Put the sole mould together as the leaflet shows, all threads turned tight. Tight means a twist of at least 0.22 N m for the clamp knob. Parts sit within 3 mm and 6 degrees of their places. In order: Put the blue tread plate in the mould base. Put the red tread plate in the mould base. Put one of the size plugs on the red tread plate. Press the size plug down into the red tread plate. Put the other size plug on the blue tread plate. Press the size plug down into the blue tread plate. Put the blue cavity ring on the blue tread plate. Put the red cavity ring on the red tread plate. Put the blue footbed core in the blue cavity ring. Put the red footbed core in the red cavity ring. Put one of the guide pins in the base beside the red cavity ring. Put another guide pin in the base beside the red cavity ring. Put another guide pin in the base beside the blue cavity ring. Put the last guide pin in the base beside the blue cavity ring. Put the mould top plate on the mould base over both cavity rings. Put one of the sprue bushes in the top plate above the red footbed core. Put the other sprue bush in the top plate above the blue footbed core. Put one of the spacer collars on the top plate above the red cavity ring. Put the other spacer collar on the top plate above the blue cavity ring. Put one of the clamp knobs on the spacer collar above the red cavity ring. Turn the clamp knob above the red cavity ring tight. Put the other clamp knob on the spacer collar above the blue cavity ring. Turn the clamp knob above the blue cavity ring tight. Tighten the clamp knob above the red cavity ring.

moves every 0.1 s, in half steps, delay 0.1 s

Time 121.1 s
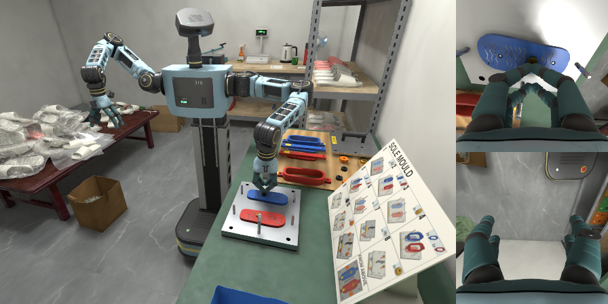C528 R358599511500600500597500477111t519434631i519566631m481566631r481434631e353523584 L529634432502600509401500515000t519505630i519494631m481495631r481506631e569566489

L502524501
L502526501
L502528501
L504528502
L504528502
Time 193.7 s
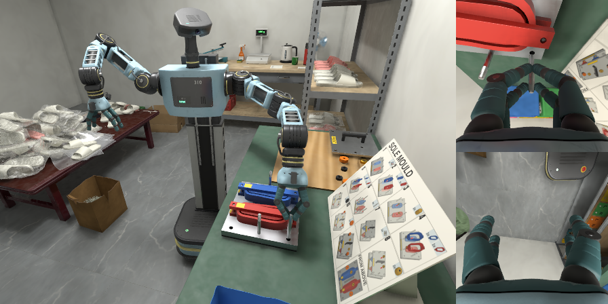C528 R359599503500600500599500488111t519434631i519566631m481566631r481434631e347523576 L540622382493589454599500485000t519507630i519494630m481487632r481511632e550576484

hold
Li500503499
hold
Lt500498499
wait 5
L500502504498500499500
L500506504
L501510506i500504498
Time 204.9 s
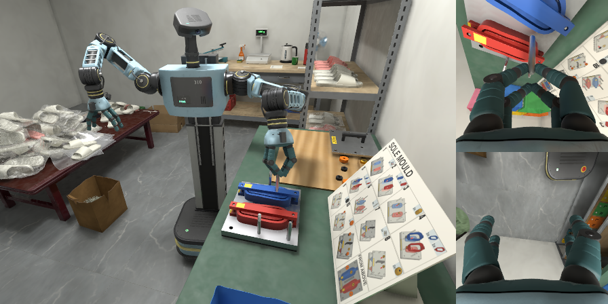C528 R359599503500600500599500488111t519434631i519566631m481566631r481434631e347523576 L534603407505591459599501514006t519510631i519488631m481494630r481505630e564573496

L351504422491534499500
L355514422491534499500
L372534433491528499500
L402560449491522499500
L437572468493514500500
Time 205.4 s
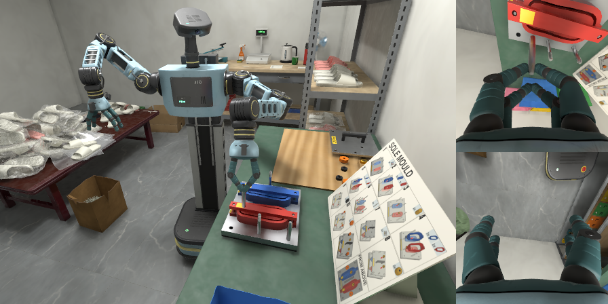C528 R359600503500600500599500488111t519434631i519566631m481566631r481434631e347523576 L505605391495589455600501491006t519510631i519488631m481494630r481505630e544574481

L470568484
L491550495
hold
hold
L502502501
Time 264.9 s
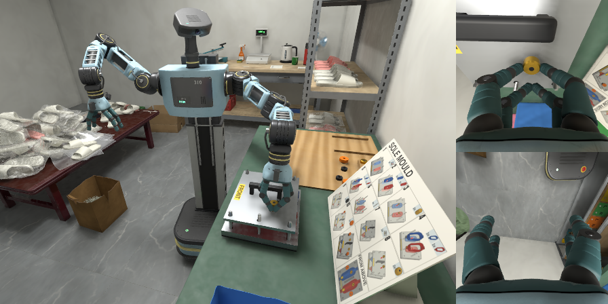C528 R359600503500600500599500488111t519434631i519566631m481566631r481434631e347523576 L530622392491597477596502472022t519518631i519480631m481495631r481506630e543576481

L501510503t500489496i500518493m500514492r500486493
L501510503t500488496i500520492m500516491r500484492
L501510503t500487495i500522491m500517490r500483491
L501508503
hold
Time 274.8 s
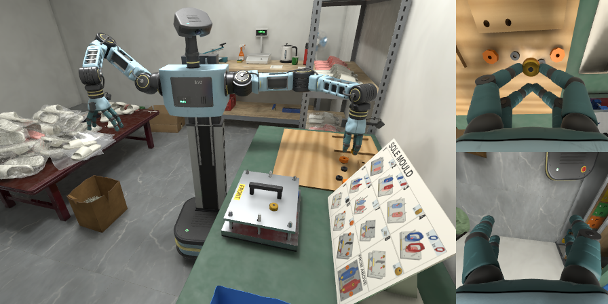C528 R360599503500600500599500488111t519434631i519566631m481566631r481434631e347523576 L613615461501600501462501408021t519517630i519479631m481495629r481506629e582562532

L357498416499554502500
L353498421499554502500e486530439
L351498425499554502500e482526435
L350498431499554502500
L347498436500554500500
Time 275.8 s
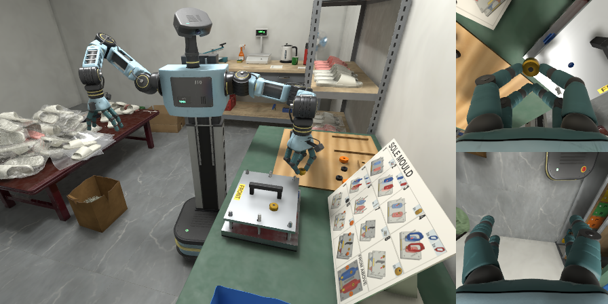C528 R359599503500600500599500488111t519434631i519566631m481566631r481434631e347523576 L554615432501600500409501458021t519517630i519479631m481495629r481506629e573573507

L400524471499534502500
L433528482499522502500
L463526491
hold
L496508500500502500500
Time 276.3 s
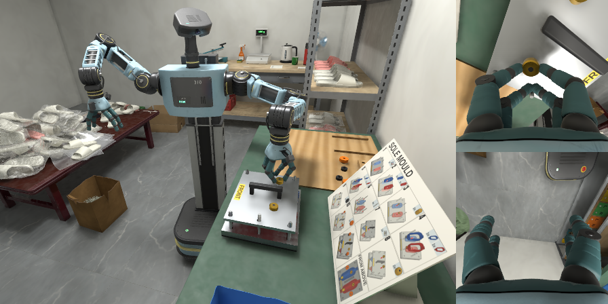C528 R359600503500600500599500488111t519434631i519566631m481566631r481434631e347523576 L538620427500600500403501476021t519517630i519479631m481495629r481506629e565577498

hold
hold
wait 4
L502498504
hold
hold
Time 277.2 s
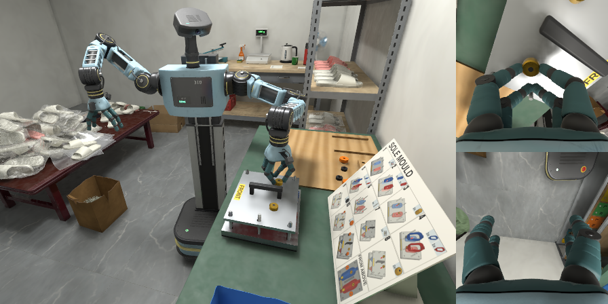C528 R359599503500600500599500488111t519434631i519566631m481566631r481434631e347523576 L538621427501600500403501476021t519517630i519479631m481495629r481506629e565578497

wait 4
L499500502
L496504502498500499500
L496506502
L495508504
L498510503498500499500
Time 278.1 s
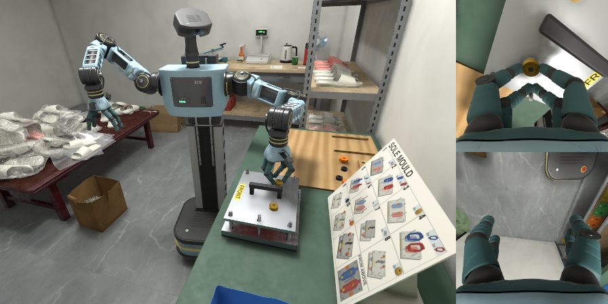C528 R359599503500600500599500488111t519434631i519566631m481566631r481434631e347523576 L537622427501600500403501477021t519517630i519479631m481495629r481506629e565578498

L498512503
L499512502
L499512502
L501512503
L501512503
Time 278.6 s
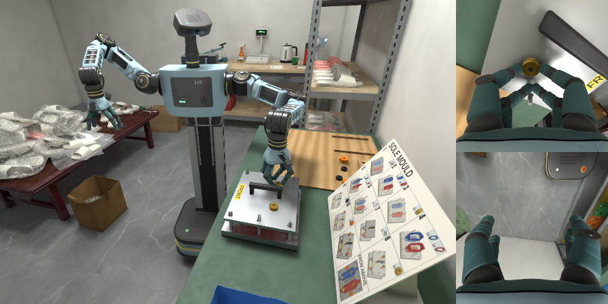C528 R359599503500600500599500488111t519434631i519566631m481566631r481434631e347523576 L537624427501600499403501477021t519517630i519479631m481495629r481506629e565579498

L501512503
hold
hold
hold
hold
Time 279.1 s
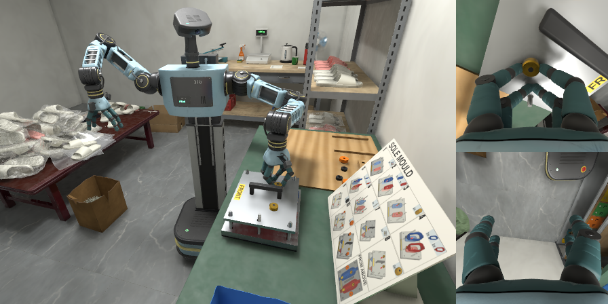C528 R359600504500600500599500488111t519434631i519566631m481566631r481434631e347523576 L537625427502600499403501476021t519517630i519479630m481495629r481506629e565579498

hold
L501508503
L501510503
L502512501
L502512501
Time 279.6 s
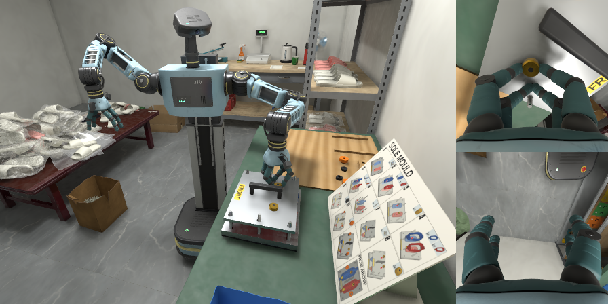C528 R359600504500600500599500488111t519434631i519566631m481566631r481434631e347523576 L537626427502600499403501476021t519517630i519479630m481495629r481506629e565579498

hold
L501512503
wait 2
Lt500491497i500514495m500512494r500489494
L501508503t500497499i500505499m500504498r500496498
Lt500501500i500499500m500499500r500501500
L502504501t500503500i500497500m500497500r500503500
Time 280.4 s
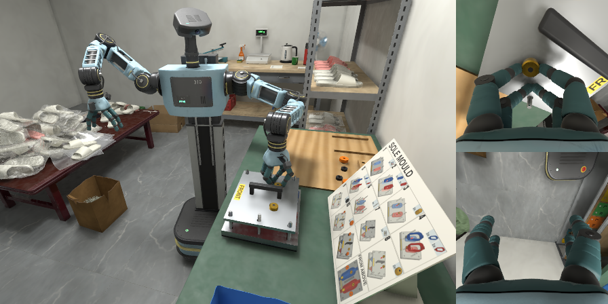C528 R359600504500600500599500488111t519434631i519566631m481566631r481434631e347523576 L537626427502600499403501477022t519517630i519478630m481495630r481507629e565579498

L502498501t500505500i500495500m500495500r500505500
L502490501t500511501i500491500m500482501r500516501
L501488503t500512501i500490500m500479501r500517501
Li500495500m500485501r500513501
L500492504t500500501i500502501r500507501
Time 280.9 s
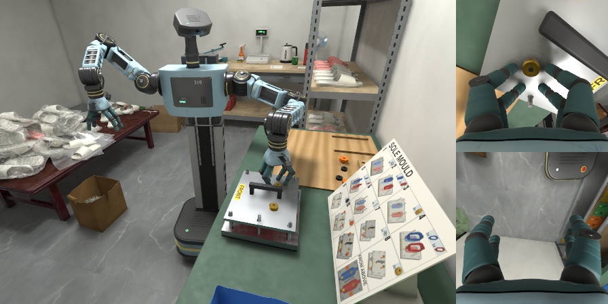C528 R359599503500600500599500488111t519434631i519566631m481566631r481434631e347523576 L537625427501600499403501477043t519528631i519470630m481478631r481521630e565579498

Lt500496501i500505501
Lt500496500
Li500503500
hold
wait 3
L501486503t500495500i500505500m500504500r500495500
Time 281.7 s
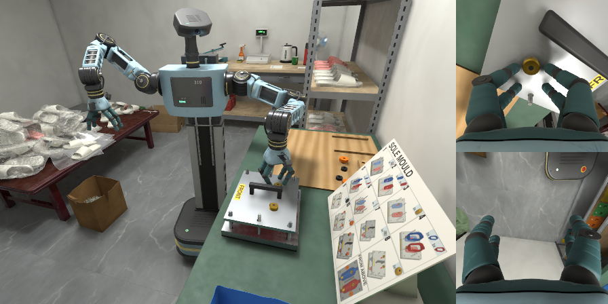C528 R359599503500600500599500488111t519434631i519566631m481566631r481434631e347523576 L537624427501600499403501477036t519526631i519474631m481475631r481525631e565579498

L502476501
L502472501504500500500i500505500m500504500r500495500
L500478500508500502500t500495500i500505500m500504500r500495500
L500488500514500504500i500505500m500504500r500495500
L502496501516500505500t500495500i500505500m500504500r500495500
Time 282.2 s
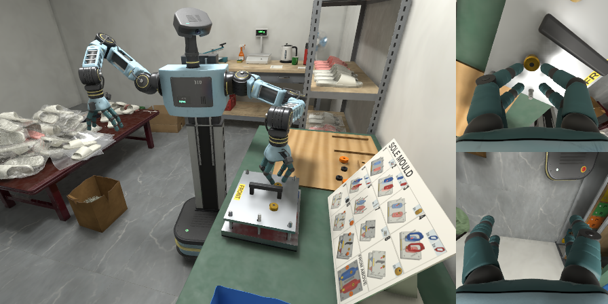C528 R359599503500600500599500488111t519434631i519566631m481566631r481434631e347523576 L537621427501600502403501477023t519519631i519480631m481479631r481519631e565578497

L502498501516500505500t500495500i500505500m500504500r500495500
L502500501511500505500t500495500i500505500m500504500r500495500
Lt500495500i500505500m500504500r500495500
L501498503t500495500i500505500m500504500r500495500
Lt500495500i500505500m500504500r500495500
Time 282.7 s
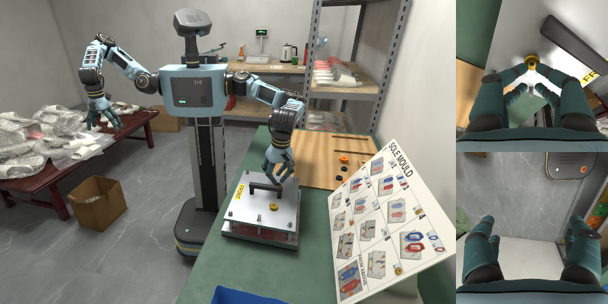C528 R359599503500600500599500488111t519434631i519566631m481566631r481434631e347523576 L538620427498599510403500477009t519512631i519487631m481485631r481512631e562578494

Lt500495500i500505500m500504500r500495500
Lt500495500i500505500m500504500r500495500
Lt500496500i500505500m500498500r500495500
Lt500498500i500503499m500502500r500497499
Lt500495497i500509496m500508497r500492496
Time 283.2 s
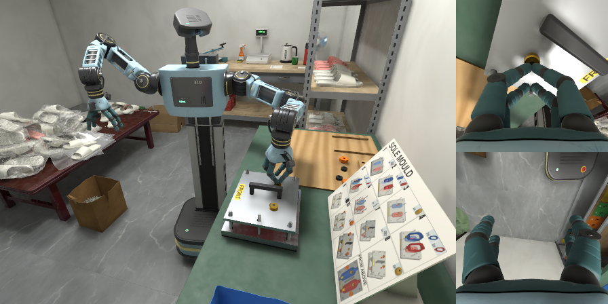C528 R359599503500600500599500488111t519434631i519566631m481566631r481434631e347523576 L538620427498599510403500477000t519506631i519492632m481488631r481505631e562578494

Lt500496498i500506497m500507498r500496498
Lm500505499
Lr500497499
hold
L499502502
L499506502
L501510503t500497499i500505498
L501510503
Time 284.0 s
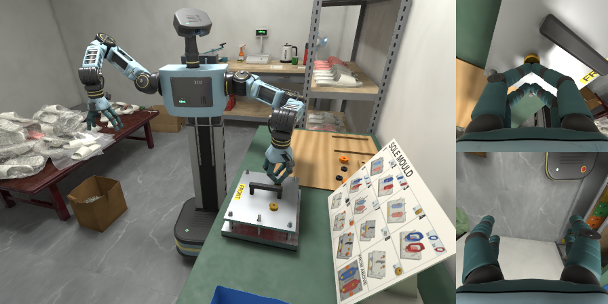C528 R359599503500600500599500488111t519434631i519566631m481566631r481434631e347523576 L537621427498599510403500477000t519506631i519493631m481491631r481504630e562578494

L501508503
Lt500496498i500507497m500506497r500494497
Lt500492496i500513493m500512494r500488494
L502500501500500500500t500489495i500517492m500515493r500485492
Li500516492
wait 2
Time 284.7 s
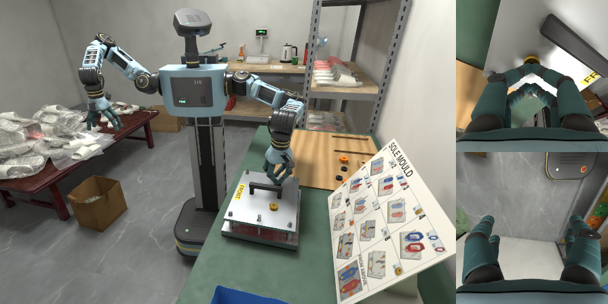C528 R359600503500600500599500488111t519434631i519566631m481566631r481434631e347523576 L538622427498599510403500477000t519505630i519494631m481492630r481503630e562578494

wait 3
L500504504
L498510503
L501516503
L501520503
L501522503
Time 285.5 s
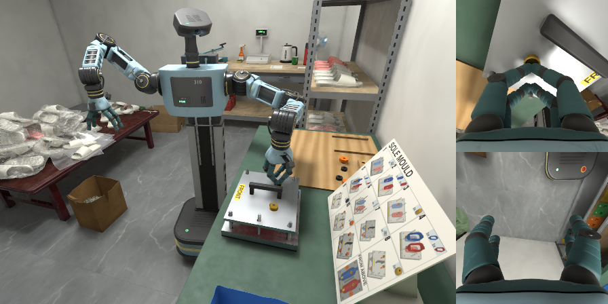C528 R359599504500600500599500488111t519434631i519566631m481566631r481434631e347523576 L538622427498600509403500476000t519505630i519494630m481492630r481503630e562578494

L501524503
L501526503504500500500
hold
L502528501
hold
Lt500491496
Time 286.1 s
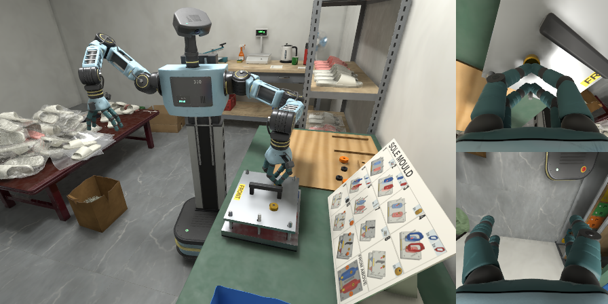C528 R359600504500600500599500488111t519434631i519566631m481566631r481434631e346523576 L537622427498600508403500476000t519504630i519494630m481492630r481503630e562578495

L502530501
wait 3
L502514501t500494497i500513494m500511494r500489494
L502500501t500505500i500501499m500500498r500502498
L501488503t500517501i500486501m500487501r500517501
L501478503t500521501i500481501m500483501r500522501
L500476504503500502500t500520502i500481502
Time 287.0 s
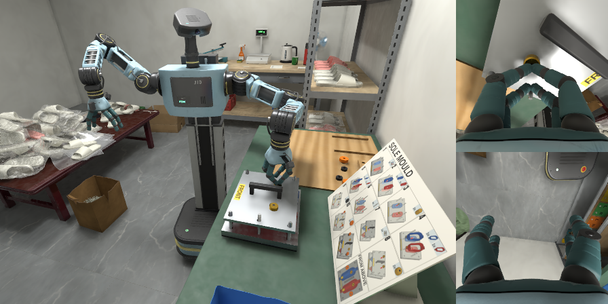C528 R359600504500600500599500488111t519434631i519566631m481566631r481434631e347523576 L537622427498600509403501476000t519506629i519493629m481491630r481505630e562578494

Lt500510501i500489501
Lt500503500
Lt500499500i500499500m500498500
hold
hold
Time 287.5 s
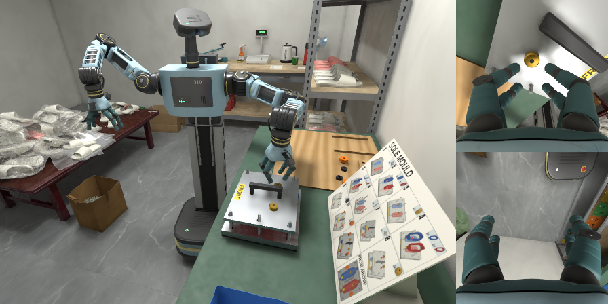C528 R359599503500600500599500488111t519434631i519566631m481566631r481434631e347523576 L537619428497599511403500476036t519526631i519475631m481475631r481526631e562577494

hold
hold
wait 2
L504480505
L510462514500498500500
L532454539500494500500
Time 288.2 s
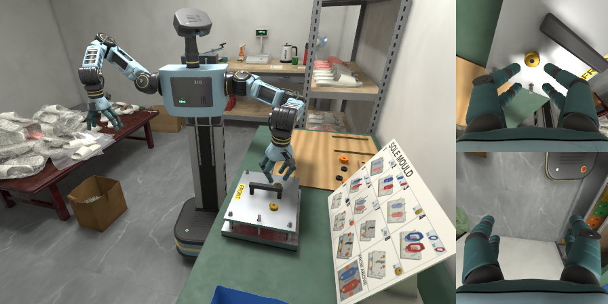C528 R359599503500600500599500488111t519434631i519566631m481566631r481434631e347523576 L538618428497599511403500476035t519526631i519475631m481475631r481526631e562577494

L558462569500488500500
L591476589502482501500
L613488591502480501500
L632496572502478501500
L639500548502478501500
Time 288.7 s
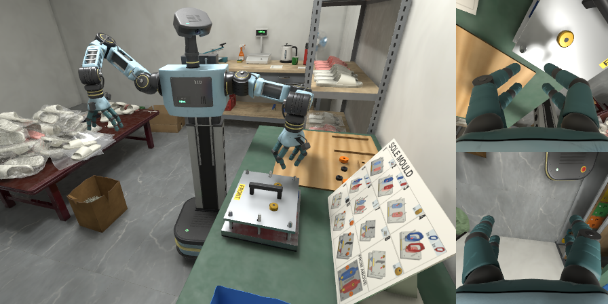C528 R359599503500600500599500488111t519434631i519566631m481566631r481434631e347523576 L552612441496599510405500467035t519526631i519475631m481475631r481526631e572574506

L628512525502482501500
L608524512503486499500
L572532505501490498500
L543534503
L518524504
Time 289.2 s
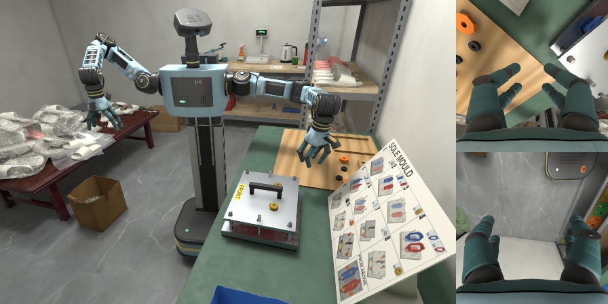C528 R359599503500600500599500488111t519434631i519566631m481566631r481434631e347523576 L574616445494599511410499457035t519526631i519475631m481475631r481526631e577571515

hold
hold
hold
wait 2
B501500501
B506497507
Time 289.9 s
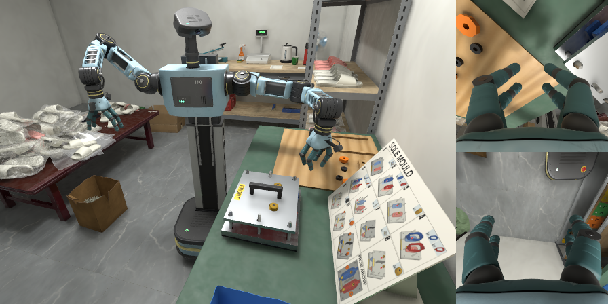C528 R359599503500600500599500488111t519434631i519566631m481566631r481434631e347523576 L575618445495599511410500457035t519526631i519475631m481475631r481526631e577571516

B517491519
B531484533
B543479546
B551476555
B556474560
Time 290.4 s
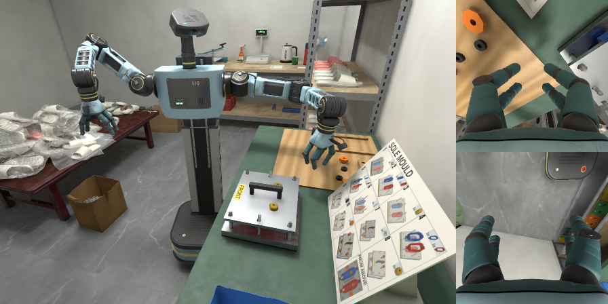C528 R359599486500600500600500496111t519434631i519566631m481566631r481434631e339523556 L579618446494599510414500449035t519526631i519475631m481475631r481526631e574571515

B558473562
B556474560
B550477555
B542480546
B531485535
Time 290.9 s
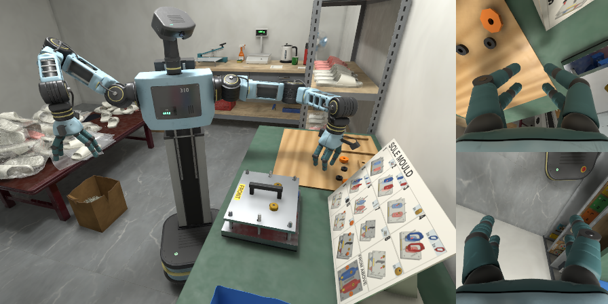C528 R362600438500600501599500517111t519434631i519566631m481566631r481434631e329523504 L586618445492599509427500432035t519526631i519475631m481475631r481526631e568571514

B519491521
hold
hold
hold
hold
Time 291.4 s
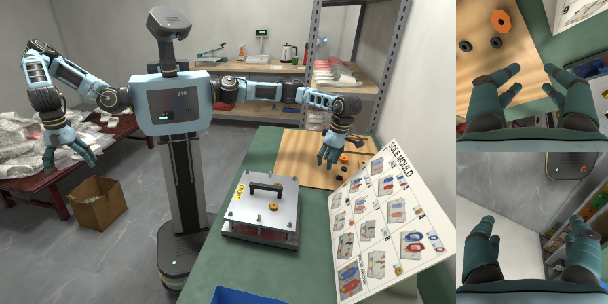C528 R367599424500600500597500524111t519434631i519566631m481566631r481434631e329523488 L589618447491599508431500427035t519526631i519475631m481475631r481526631e566571514

hold
hold
hold
hold
L513508520500496500500t500499500i500501500m500501500r500499500
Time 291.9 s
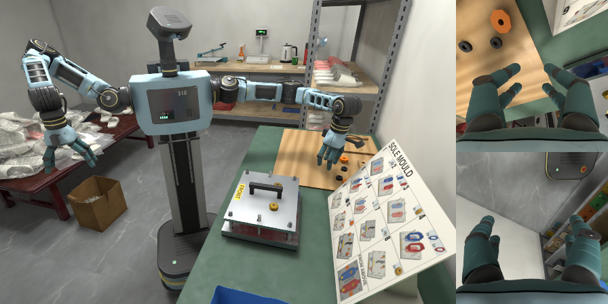C528 R367600424500600501597500524111t519434631i519566631m481566631r481434631e329523487 L589618447491599508431500427035t519526631i519475631m481475631r481526631e566571513

L531518537500494500500
L557536562501488502500
L580548585501484502500
L595558604501480502500
L601560612500478500500
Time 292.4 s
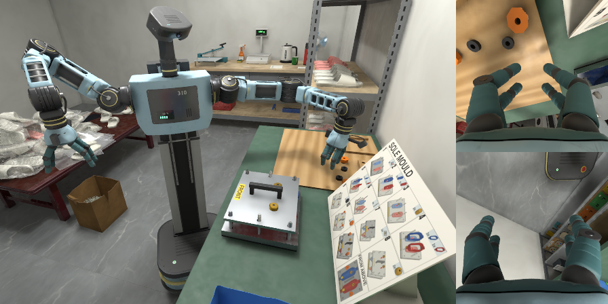C528 R367600424500600500597500524111t519434631i519566631m481566631r481434631e329523487 L596623454490599508435500424033t519525631i519475631m481475631r481525631e566570518

L595556604500480500500
L582548591502482499500
L563538570502486499500
L543526550
L525514529
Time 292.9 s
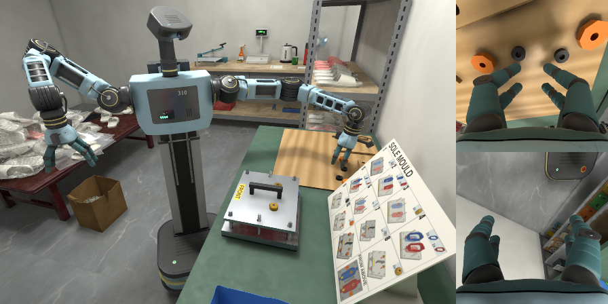C528 R367599424500600500597500524111t519434631i519566631m481566631r481434631e329523487 L614634473488599507446499416033t519525631i519475631m481475631r481525631e566569522

L509506516500498497500
L502500506
hold
hold
hold
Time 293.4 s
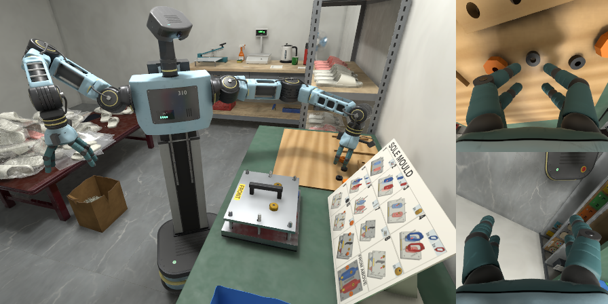C528 R367599424500600500597500524111t519434631i519566631m481566631r481434631e329523487 L617636477488599507448500415033t519525631i519475631m481475631r481525631e566570522

hold
L497498500
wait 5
L497514500
L497528500
L497536500
L498534501
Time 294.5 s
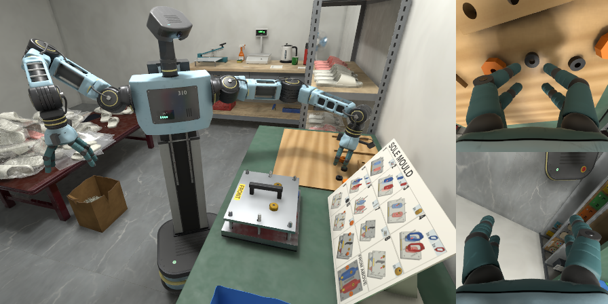C528 R367599424500600500597500524111t519434631i519566631m481566631r481434631e329523487 L617638477488599507448500415033t519525631i519475631m481475631r481525631e566570521

L497522502
L497512502
hold
L498500501
hold
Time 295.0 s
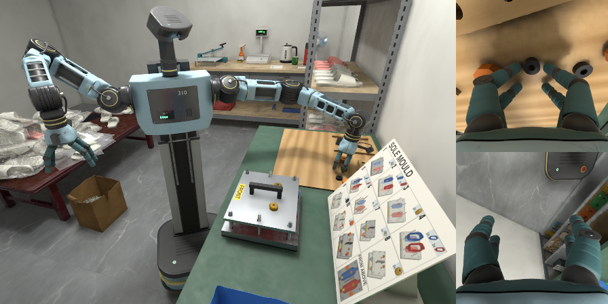C528 R367599424500600500597500524111t519434631i519566631m481566631r481434631e329523487 L617642477488599507448500415033t519525631i519476631m481475631r481525631e566572521

hold
Lt500495500i500505500m500505500r500495500
hold
Lt500495500i500505500m500505500
Lt500495500i500505500m500505500r500495500
Lt500495500i500505500m500505500r500495500
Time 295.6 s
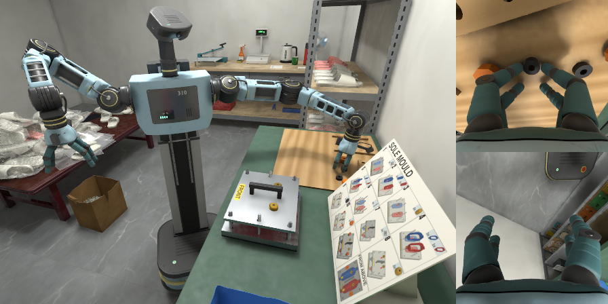C528 R367599424500600500597500524111t519434631i519566631m481566631r481434631e329523487 L617642477489599507448500415025t519521631i519479631m481480631r481521631e566572520

Lt500495500i500505500m500505500
Lt500500499i500501500m500505500r500495500
Lt500501499m500505500r500495500
Lm500505500
Lm500505500r500495500
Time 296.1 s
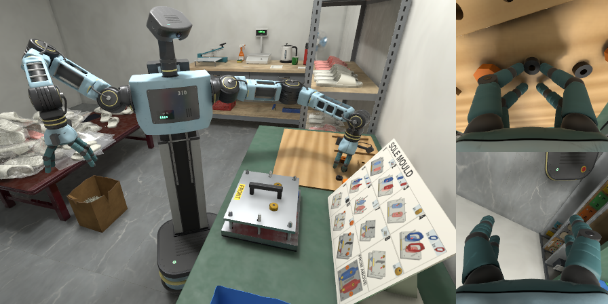C528 R367599424500600500597500524111t519434631i519566631m481566631r481434631e329523487 L617642477489599507448500415022t519519631i519481632m481486631r481514631e566572520

Lm500505500r500495500
Lm500505500
Lt500501500m500505500r500495500
Lm500504500r500495500
Lt500499500i500503499m500502499r500498499
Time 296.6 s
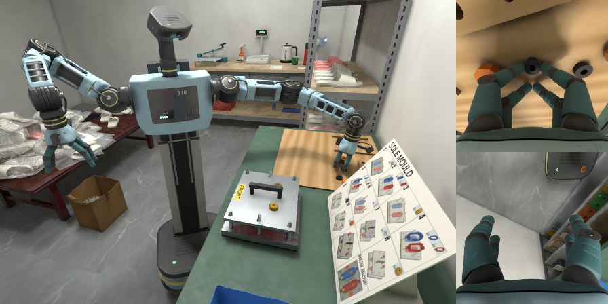C528 R367599424500600500597500524111t519434631i519566631m481566631r481434631e329523487 L617642477489599507448500415023t519520631i519481631m481493631r481508631e566572520

Lt500494498i500510497m500508496r500493496
Lt500489497i500516494m500514493r500487493
Lt500489496i500517493m500515492r500485492
L498486501t500490497
L498464501
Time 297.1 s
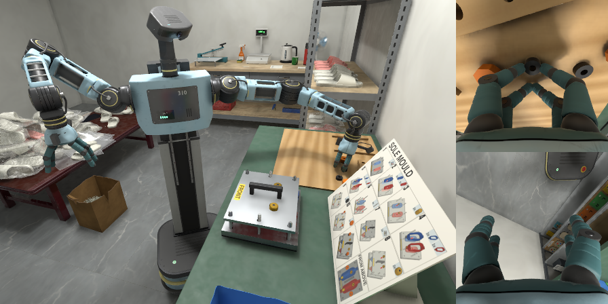C528 R367599424500600500597500524111t519434631i519566631m481566631r481434631e329523487 L617642477489599507448500415019t519518630i519483631m481495630r481506630e566572520

L494428499i500516494
L489390496
L475364487
L455354474501502502500
L428364459501504502500
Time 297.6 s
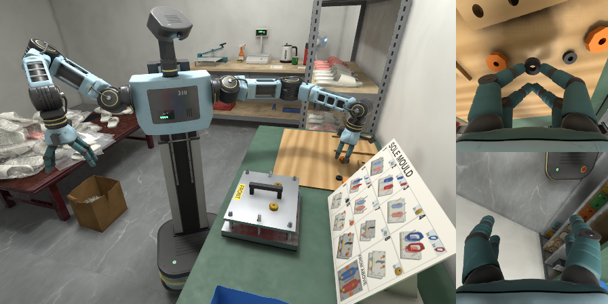C528 R367599424500600500597500524111t519434631i519566631m481566631r481434631e329523487 L616628476489599507448500415019t519518630i519483631m481495630r481506630e566568523

L402388441501506502500
L381420427500508500500
L367450418498510501500
L358474412500510503500
L355488409500510503500
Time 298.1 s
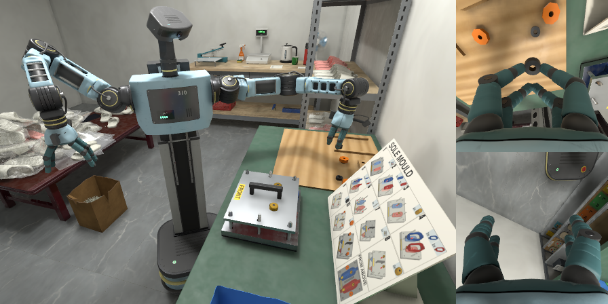C528 R367599424500600500597500524111t519434631i519566631m481566631r481434631e329523487 L598608464490599508444501417019t519518630i519483631m481495630r481506630e565565525

L357494405500508503500
L359498401498508501500e503528428
L361498397498510501500
L363500393498510501500
L366498391500510503500
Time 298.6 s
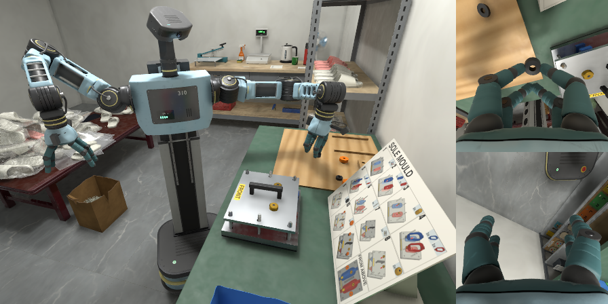C528 R367599424500600500597500524111t519434631i519566631m481566631r481434631e329523487 L571606445490599508439500421019t519518630i519483631m481495630r481506630e566570514

L369500388500510503500e474514377
L374498385498510501500e467492377
L377498382498510501500e458476379
L382496379497508500500e447468377
L385498376497508500500e431472374
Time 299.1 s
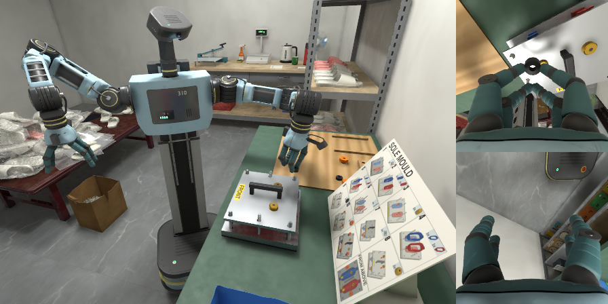C528 R367599424500600500597500524111t519434631i519566631m481566631r481434631e329523487 L546606422489599509434500425019t519518630i519483631m481495630r481506630e561572491

L388502374499508498500e413480373
L390510375499508498500e398486377
L397524385497508500500
L411538400497508500500
L433546425
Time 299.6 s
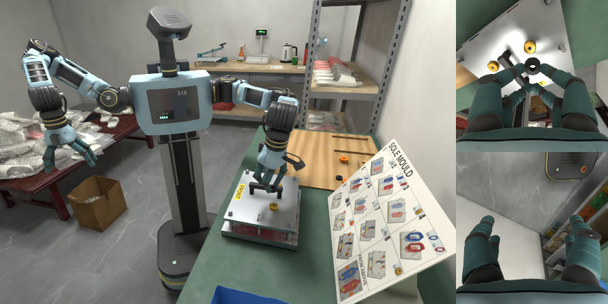C528 R366600424500600500597500524111t519434631i519566631m481566631r481434631e329523487 L524608398490599511430501429019t519518630i519483631m481495630r481506630e544568466

L459548453497504500500
L480538477
L494524492
hold
hold
